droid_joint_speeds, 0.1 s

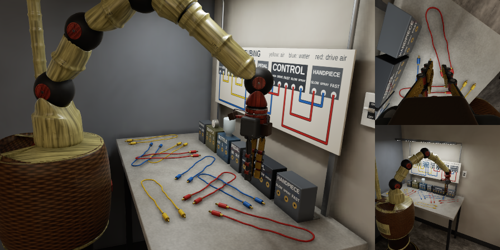R joints 32 33 17 80 -1 49 28, 595 -356 145, -1 -1 -100, -86 -51 1, 24. Torso joints 258. Base. Camera 128 -1084 516, 32 91 -26, 94 -33 2

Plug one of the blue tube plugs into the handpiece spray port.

[-0.25, 0.34, -0.03, -0.30, -0.02, -0.01, 0.86, 0.81, 0.000, 0.000, 0.000, 0.00]
